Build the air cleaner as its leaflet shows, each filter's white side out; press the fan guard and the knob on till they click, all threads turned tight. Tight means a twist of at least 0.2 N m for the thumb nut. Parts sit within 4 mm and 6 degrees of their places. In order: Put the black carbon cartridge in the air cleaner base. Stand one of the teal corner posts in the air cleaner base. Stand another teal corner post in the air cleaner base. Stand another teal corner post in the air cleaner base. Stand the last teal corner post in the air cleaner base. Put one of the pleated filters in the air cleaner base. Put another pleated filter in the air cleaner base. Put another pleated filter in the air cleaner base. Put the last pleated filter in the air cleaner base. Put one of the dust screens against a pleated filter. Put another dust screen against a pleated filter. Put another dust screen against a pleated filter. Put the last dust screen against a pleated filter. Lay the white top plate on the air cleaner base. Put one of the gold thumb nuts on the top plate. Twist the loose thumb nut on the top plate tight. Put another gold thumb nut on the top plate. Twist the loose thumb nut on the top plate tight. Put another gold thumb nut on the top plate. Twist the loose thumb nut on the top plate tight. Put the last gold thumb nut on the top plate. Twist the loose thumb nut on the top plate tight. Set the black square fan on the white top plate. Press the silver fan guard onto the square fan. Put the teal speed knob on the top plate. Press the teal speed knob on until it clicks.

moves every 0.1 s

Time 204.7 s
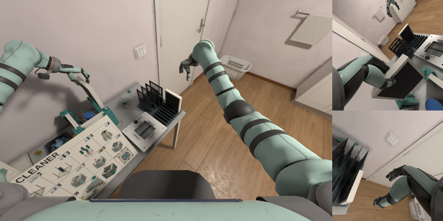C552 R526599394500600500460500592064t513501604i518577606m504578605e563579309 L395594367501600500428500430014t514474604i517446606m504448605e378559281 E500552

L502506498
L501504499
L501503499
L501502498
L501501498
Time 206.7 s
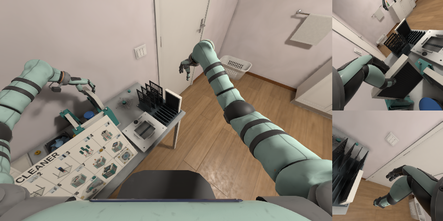C552 R526599394500600500460500592064t513501604i518577606m504578605e563579309 L394612368504600498428501430014t514474604i517446606m504448605e381567282 E500552

L502534498
L502534498
L501533499
L501530499
L501523499
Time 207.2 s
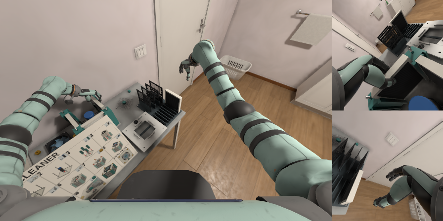C552 R526599394500600500460500592064t513501604i518577606m504578605e563579309 L394631368504600498428501430014t514474604i517446606m504448605e386577283 E500552

L501516498
L501509498
L501503498
hold
hold
hold
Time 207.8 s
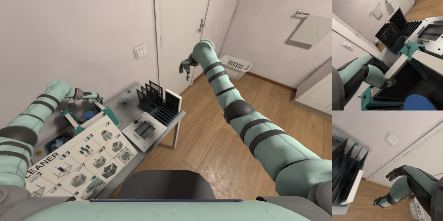C552 R526599394500600500460500592064t513501604i518577606m504578605e563579309 L394635368503600498428501430014t514474604i517446606m504448605e388579284 E500552

hold
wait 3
R501491498 Lt502488496i500507498m500504498
R501481498 Lt501500500i500501500m500501500
R501469498 L501498499t500501500i500499500m500499500
R500461498 Lt500501500i500498500m500498500
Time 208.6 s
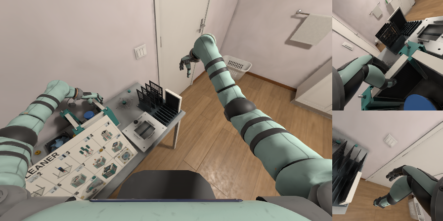C552 R526591394500600500460500592064t513501604i518577606m504578605e563575310 L394635368503600498428501430017t514476605i518445606m504447605e388579284 E500552

R500466498 Lt500501500i500498500m500498500
R501476497 L501497499t500502500i500497500m500497500
R501487498 L502491499t499507500i500494500m500493500
L502483498t499506500i500495499m500494500
L501473498
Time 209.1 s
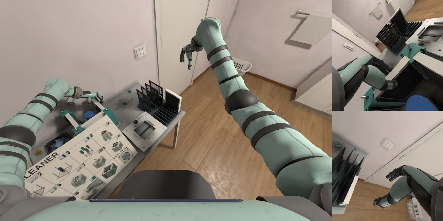C552 R526581393500600500460500592064t513501604i518577606m504578605e562570312 L394632368503600498428501430029t513481605i518439606m504440605e387578283 E500552

L501467498m500499500
L501471498
L502479498
L502488499
Li500501500
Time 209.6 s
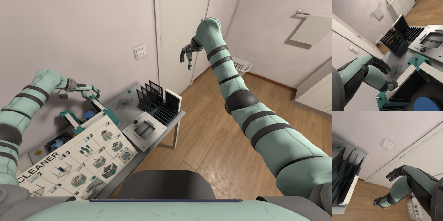C552 R526581394500600500460500592064t513501604i518577606m504578605e562570313 L394620367503600498428501430031t513483605i518438605m504439605e383573282 E500552

hold
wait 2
L501498498
R503498498
hold
hold
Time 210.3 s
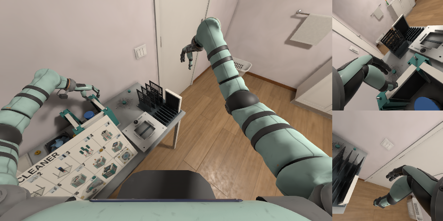C552 R526581393500600500460500592064t513501604i518577606m504578605e562570312 L394620367503600498428501430031t513483605i518439605m504439605e383573282 E500552

R502499499
hold
hold
B503497504
B510489515
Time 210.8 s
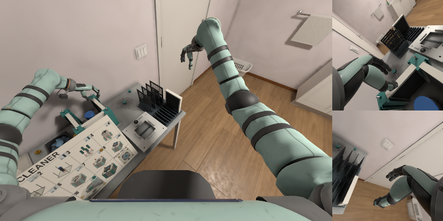C552 R527581394501600500460500592064t513501604i518577606m504578605e563570313 L395620368503600498428501430031t513483605i518439605m504439605e384573283 E500552

B519478529
B528468541
B534461550
B536459554
B536460554
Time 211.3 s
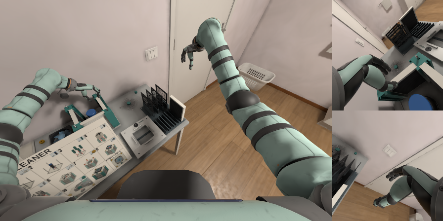C552 R527582394500600500460500592064t513501604i518577606m504578605e562570313 L395620368503600498428500430031t513483605i518439605m504439605e383573282 E500552

B532465547
B524473536
B514484522
hold
hold
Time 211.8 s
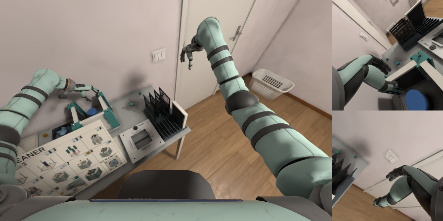C552 R526581393500600500460500592064t513501604i518577606m504578605e561570311 L394620366503600498428501430031t513483605i518439605m504439605e382573279 E500552

hold
hold
hold
hold
hold
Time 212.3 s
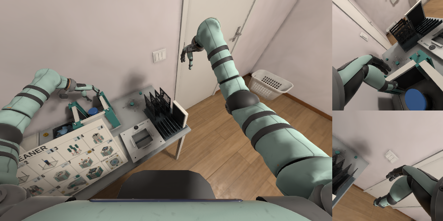C552 R526581394500600500460500592064t513501604i518577606m504578605e562570312 L394620368503600498428501430031t513483605i518439605m504439605e384573282 E500552

hold
hold
L506498497t500499500i500501500m500501500
L514498498500501500500
L525499498500502500500
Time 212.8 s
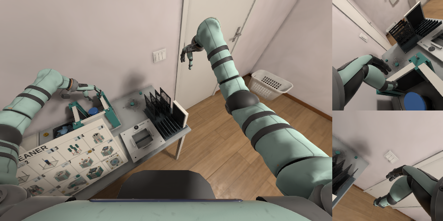C552 R526581394500600500460500592064t513501604i518577606m504578605e563570313 L397620367503600498428501431030t513482605i518440605m504439605e384573282 E500552

L536500498500502501500
L546500497500503501500
L552500496501503500500
R501498498 L554500495501503499500
L555500495500504500500
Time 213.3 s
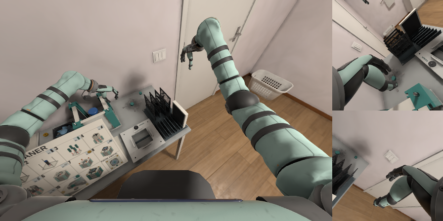C552 R526581394500600500460500592064t513501604i518577606m504578605e562570313 L424621366502600498424501435029t513482605i518440605m504440605e385576282 E500552

L555501496500504500500
L555501497500504500500
L555500496500503500500
L555500496501503500500
L555500496501504500500
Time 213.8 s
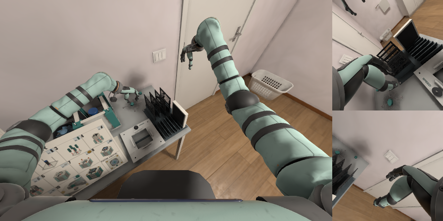C552 R526581394500600500460500592064t513501604i518577606m504578605e562570312 L451623365501600498420500439029t513482605i518440605m504440605e395580290 E500552

L555500496501504500500
L554500496500503500500
L554500495500503500500
L554501495501504500500
L554501496501504500500
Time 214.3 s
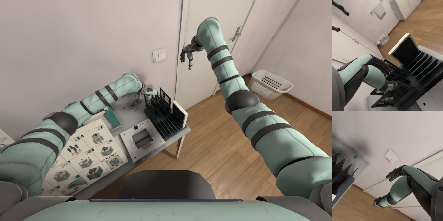C552 R526581394500600500460500592064t513501604i518577606m504578605e562570312 L484624363500600499416500446029t513482605i518440605m504440605e411582299 E500552

L554500496501503500500
L554500496501503500500
L553501496501503500500
L551502496501503500500
L544503496501503500500
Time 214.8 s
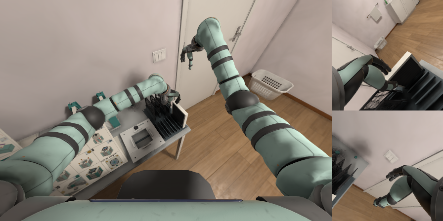C552 R526581394500600500460500592064t513501604i518577606m504578605e562570312 L513626362500600500413499451029t513482605i518440605m504440605e433582306 E500552

L534504496
L520505497500501499500
L510504498
L503502499
L499499499501500500500
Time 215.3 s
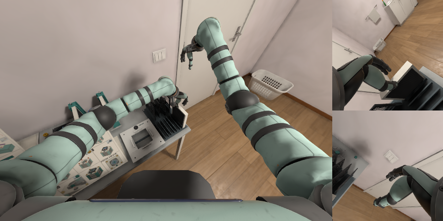C552 R526581394500600500460500592064t513501604i518577606m504578605e562570312 L521628361500600499412500452029t513482605i518440605m504440605e443583306 E500552

L499498499
hold
hold
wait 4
L497499499
hold
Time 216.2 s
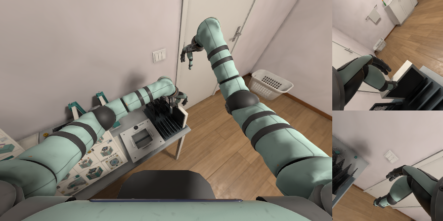C552 R526581394500600500460500592064t513501604i518577606m504578605e562570312 L521629361500600500412500452029t513482605i518440605m504440605e442583306 E500552

hold
hold
L499502499
L499507500
L499513500
L499517500
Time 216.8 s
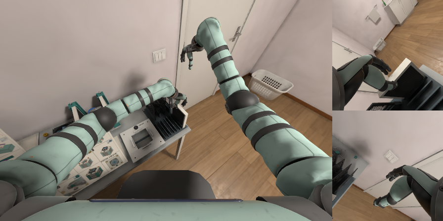C552 R526581394500600500460500592064t513501604i518577606m504578605e562570312 L520632362500600500412500452029t513482605i518440605m504440605e443584306 E500552

L499513499
L500508499
L500503499
hold
hold
Lt500495500i500504500m500505500
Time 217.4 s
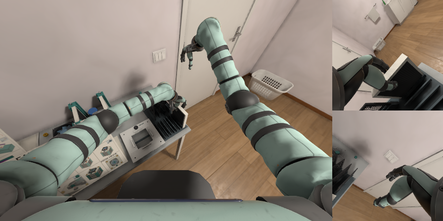C552 R526581394500600500460500592064t513501604i518577606m504578605e562570312 L520637362500600500412500452029t513482605i518440605m504440605e445586305 E500552

hold
Lt500495500i500504500m500505500
Lt500495500i500504500m500505500
Li500504500m500505500
Lt499500500i500501500m500505500
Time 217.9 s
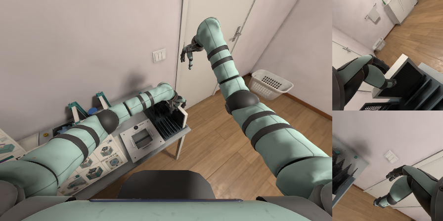C552 R526581394500600500460500592064t513501604i518577606m504578605e562570312 L520637362500600500412500452017t513476605i518446605m504447606e444586305 E500552

Lt500494498i500503499m500501499
Lt501484495i500508497m500503498
Lt502476491i499513496m500506497
Lt502476491i499514495m500508497
Li499515495m500509496
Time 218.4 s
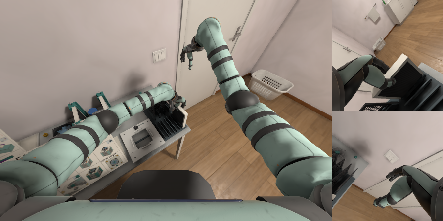C552 R526581394500600500460500592064t513501604i518577606m504578605e562570312 L520637362500600500412500452014t513474604i517447605m503447605e444586304 E500552

hold
hold
Lt503477491
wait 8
L499493498
L499485498
L499472499
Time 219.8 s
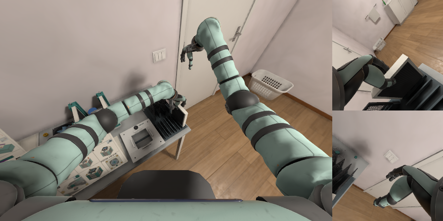C552 R526581394500600500460500592064t513501604i518577606m504578605e562570312 L520633362500600500412500452014t513474604i517447605m503448605e443585305 E500552

L500460499
L500452499
L500447498
L499445499
L498445499499500500500
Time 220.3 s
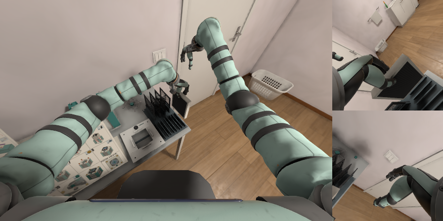C552 R526581394500600500460500592064t513501604i518577606m504578605e562570312 L520606362500600500412500452014t514474604i517447605m503448605e440574310 E500552

L492451499499498500500
L483460500500495500500
L471473502500491500500
L459484503499488500500
L451491503499485500500
